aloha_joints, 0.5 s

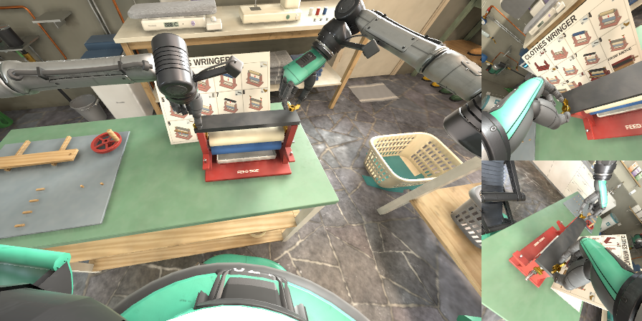R joints 89 24 -79 54 117 -91 -85, 558 -95 221, 1 -1 -100, -43 90 -1, 12, tips 15 27 124, 15 66 125, 6 44 75, -10 41 66, -22 39 59. L joints 98 54 -94 126 54 -93 97, 463 168 222, 0 0 -100, -91 -42 0, 12, tips 15 -27 124, 15 -66 125, 6 -43 74, -10 -40 66, -21 -39 60. Torso joints 282. Base. Head 6 50. Camera 114 8 545, 57 7 -82, 11 -99 -1
[1.704, 0.938, -1.632, 2.194, 0.939, -1.617, 1.688, 0.13, 0.015, -0.027, 0.124, 0.015, -0.066, 0.125, 0.006, -0.043, 0.074, -0.010, -0.040, 0.066, -0.021, -0.039, 0.060, 1.561, 0.421, -1.382, 0.936, 2.046, -1.585, -1.485, 0.13, 0.015, 0.027, 0.124, 0.015, 0.066, 0.125, 0.006, 0.044, 0.075, -0.010, 0.041, 0.066, -0.022, 0.039, 0.059, 0.282, 0.000, 0.000, 0.000, 0.106, 0.871]

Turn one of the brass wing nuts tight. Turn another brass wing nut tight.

[1.668, 1.215, -1.595, 2.133, 1.367, -0.937, 0.330, 0.13, 0.015, -0.027, 0.124, 0.015, -0.066, 0.125, 0.006, -0.043, 0.074, -0.010, -0.040, 0.066, -0.021, -0.039, 0.059, 1.634, 0.793, -1.553, 1.621, 1.617, -0.930, -0.109, 0.12, 0.016, 0.027, 0.124, 0.015, 0.066, 0.125, 0.006, 0.044, 0.075, -0.010, 0.040, 0.066, -0.021, 0.039, 0.059, 0.281, 0.000, 0.000, 0.000, 0.106, 0.871]
